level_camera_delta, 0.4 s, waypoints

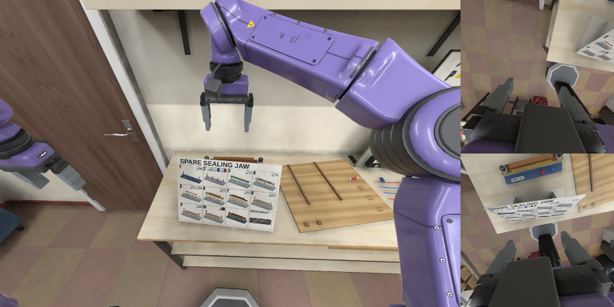R -8 233 357, 0 100 0, 100 0 -5, 94. L -455 339 241, 0 100 0, 100 0 -5, 94. Base. Camera 706, 0 69 72, 100 0 0

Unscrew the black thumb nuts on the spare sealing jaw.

R545535513500583500477 L500500500 B500500500
